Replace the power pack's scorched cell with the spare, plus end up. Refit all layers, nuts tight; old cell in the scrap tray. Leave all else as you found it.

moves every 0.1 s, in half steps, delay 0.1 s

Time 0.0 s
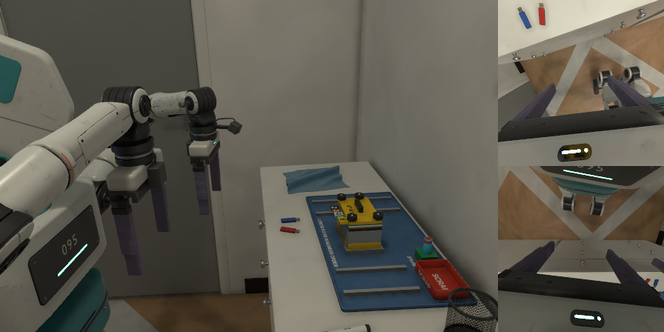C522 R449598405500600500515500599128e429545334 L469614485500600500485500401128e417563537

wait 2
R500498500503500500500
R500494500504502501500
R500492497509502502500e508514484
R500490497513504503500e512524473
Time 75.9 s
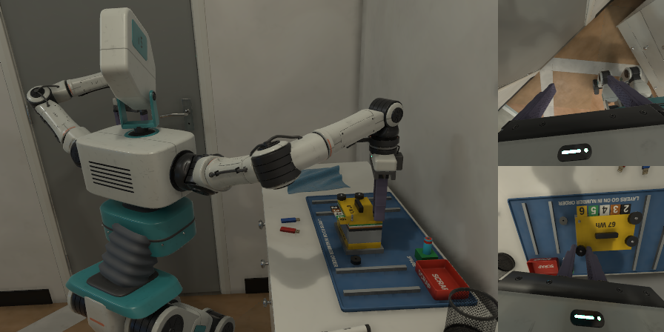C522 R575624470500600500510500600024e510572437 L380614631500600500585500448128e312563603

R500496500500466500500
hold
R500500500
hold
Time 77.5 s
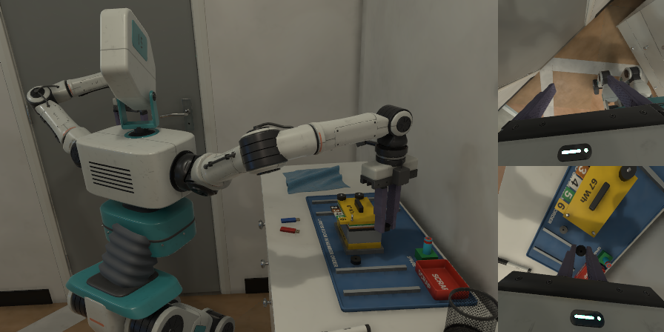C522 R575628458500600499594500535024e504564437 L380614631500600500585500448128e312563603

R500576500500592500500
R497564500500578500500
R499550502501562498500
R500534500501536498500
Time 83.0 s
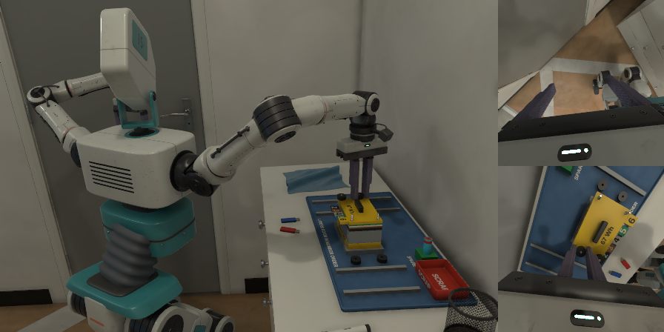C522 R571625500500600499408500460023e512553453 L380615631500600500585500448128e312563603

R497500500502384501500
R497500500502382501500e511526486
R497500500500382503500
R497500500499384502500
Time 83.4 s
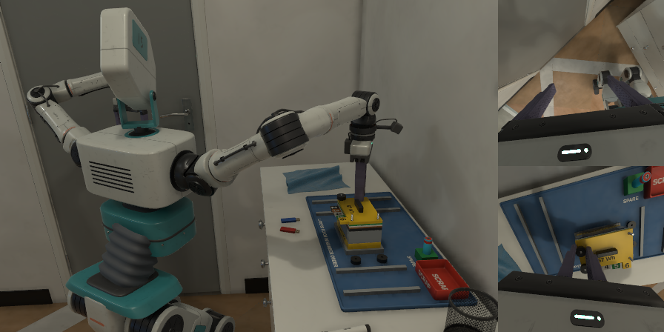C522 R572625500500600500475500403023e515560449 L380614631500600500585500448128e312563603

R496500499500384500500
R497500497499384502500
R498500496499384502500
R498500496499384502500
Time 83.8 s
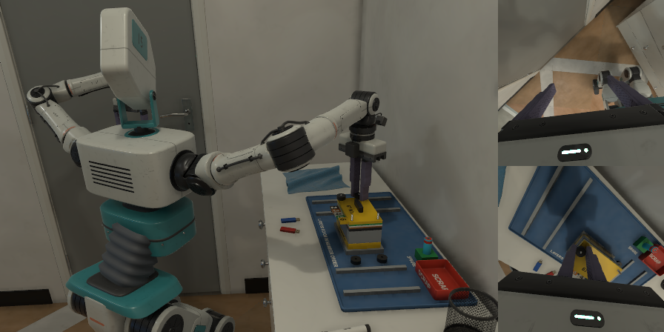C522 R571625500500600500560500420023e518567447 L380614631500600500585500448128e312563603

R498500496499384502500
R498500496500384500500
R499500494500384500500e501506498
R499500494499382502500e496490502
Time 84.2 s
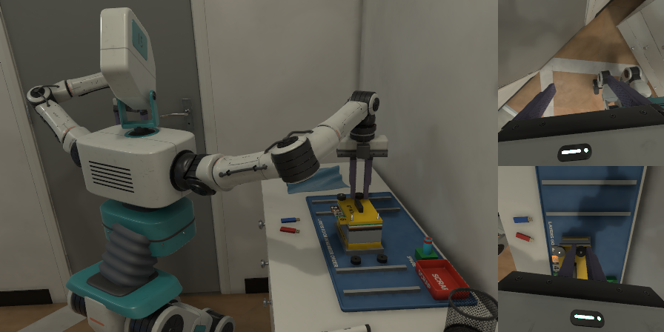C522 R571625500500600501600500497023e521573446 L380614631500600500585500448128e312563603

R499500494497384500500
R501500496498384499500e499496502
R501500496500384500500
R501500496498388499511e500500500
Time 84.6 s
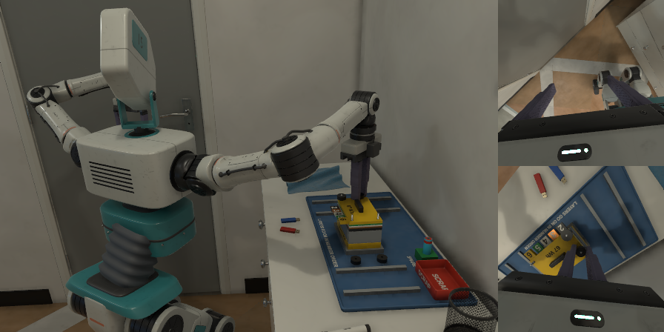C522 R571625500500600500565500576023e520573446 L380614631500600500585500448128e312563603

R500500497498404499500
R501500498500428500500e500498500
R501500498500460500500
hold
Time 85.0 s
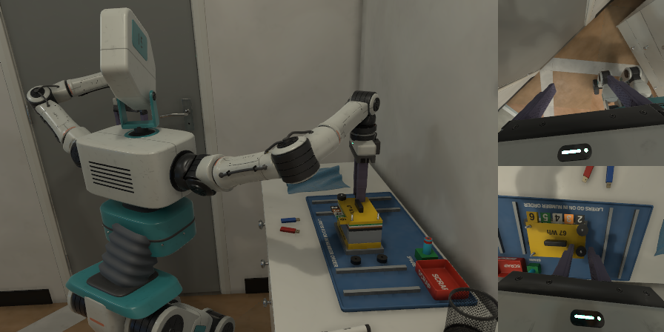C522 R571625500500600500506500600034e521573446 L380614631500600500585500448128e312563603

R500500500500498500500
hold
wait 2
R500500500500548500500
R500500500500594500500e489472504
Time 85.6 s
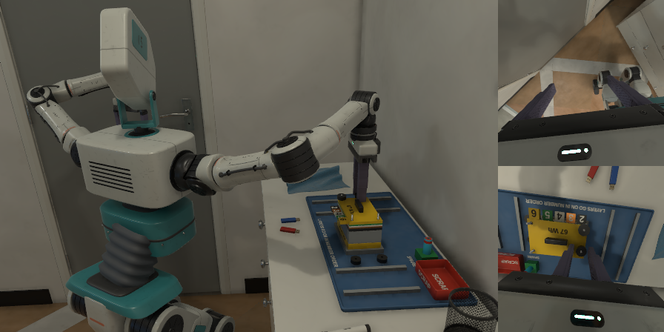C522 R571625500500600500503500600034e521573446 L380614631500600500585500448128e312563603

R500500500500608500500
R500500500500610500500
R500500500500610500500
R500500500500610500500
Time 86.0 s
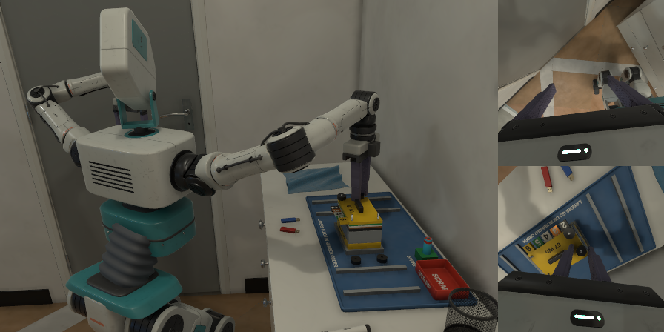C522 R571625500500600500572500569034e518567447 L380614631500600500585500448128e312563603

R500500500500608500500
R500500500500608500500
R500500500501610498500
R500500500501610498500e482460519
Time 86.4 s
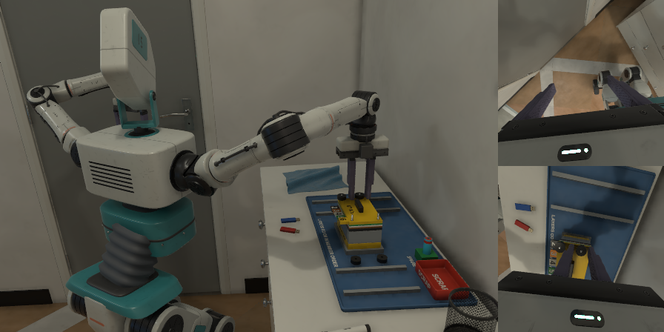C522 R571625500500600500600500492034e516560450 L380614631500600500585500448128e312563603

R500500500500608500500
R500498500500608500500
R500500500500610500500
R500500500500610500500e490474518
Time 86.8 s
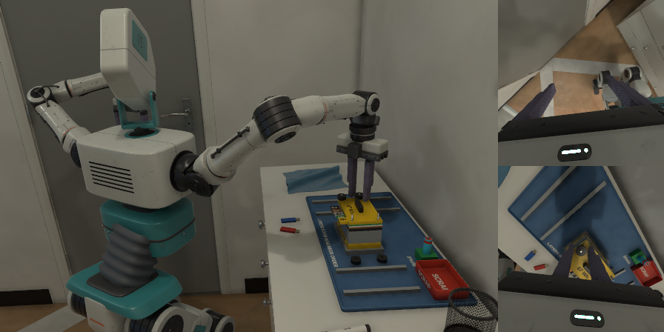C522 R571625500500600500561500420034e512552454 L380614631500600500585500448128e312563603

R500500500500610500500e494486511
R500500500500608500500e497494503
R500500500500608500500e500500500
R500500500500610500500e501504496
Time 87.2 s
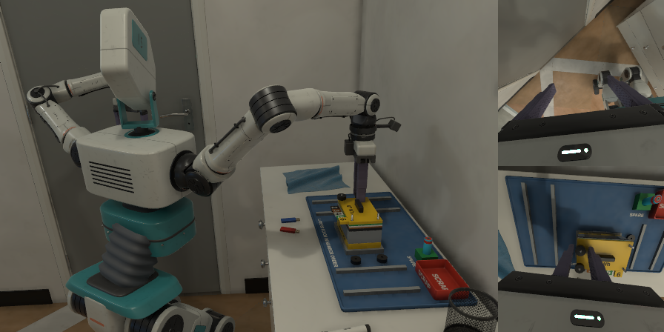C522 R571625500500600500481500402034e510548457 L380614631500600500585500448128e312563603

R500500500498610499500e500500500
R500500500498610499500e497496503
R500500500500608500500e499500502
R500500500500604500500e501504498
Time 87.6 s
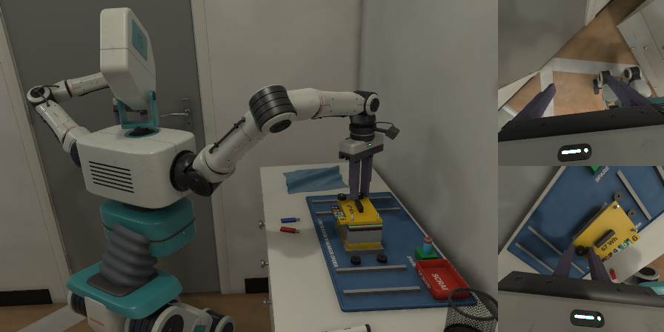C522 R571625500500600500414500449034e510548457 L380614631500600500585500448128e312563603

R500500500500586500500e503504497
R500500500500560500484
R500500500500530500500
R500500500500510500500
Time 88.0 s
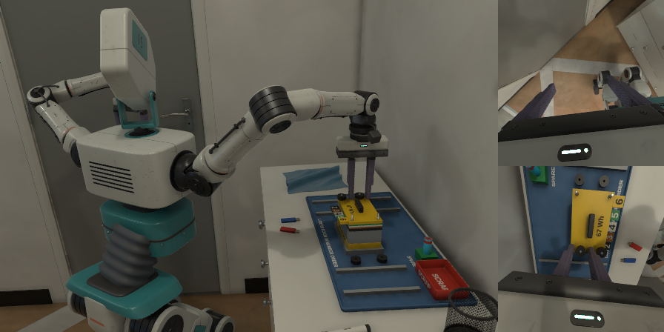C522 R571625500500600500401500512034e510548457 L380614631500600500585500448128e312563603

hold
hold
hold
R499500502500490500494
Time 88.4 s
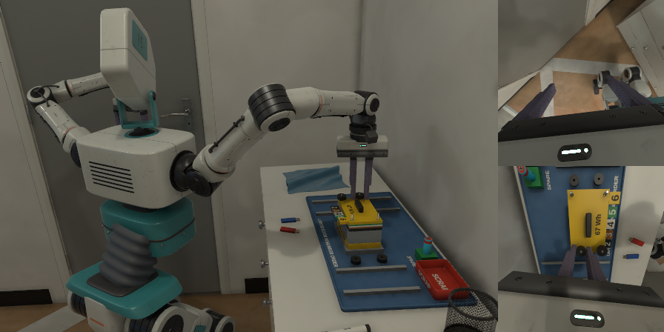C522 R571625500500600500401500516023e510547457 L380614631500600500585500448128e312563603

R499500502500450500500
R499500502500406500500
R499500502500386500500
R497500500499382502500
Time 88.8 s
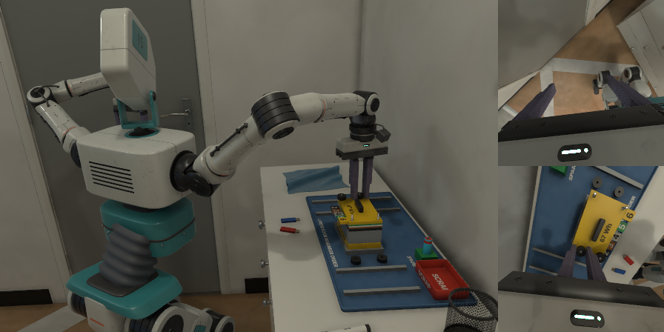C522 R571625500500600500405500468023e511551455 L380614631500600500585500448128e312563603

R497500500499382502500
R497500500500382503500
R497500500499382502500
R497500500500382500500
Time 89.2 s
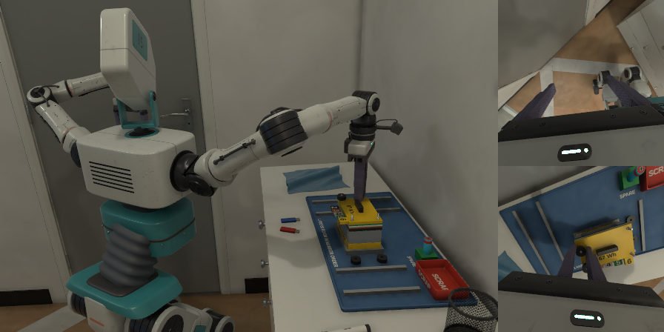C522 R571625500500600500466500406023e515559450 L380614631500600500585500448128e312563603

R497500500500382500500
R498500499500382500500
R498500499499382502500
R498500499500382500500
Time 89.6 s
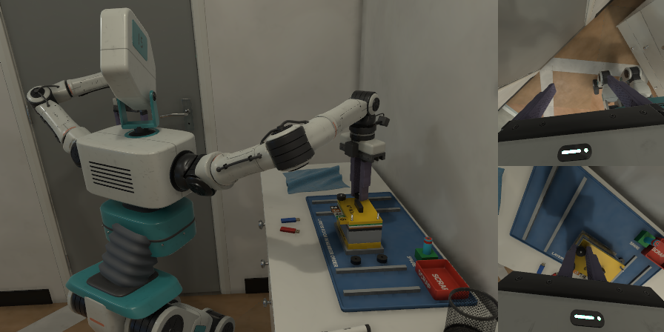C522 R571625500500600500552500415023e518567447 L380614631500600500585500448128e312563603

R500500497500384500500
R500500497500384500500e506512499
R500500497500384500500
R500500497500384500500e503506500
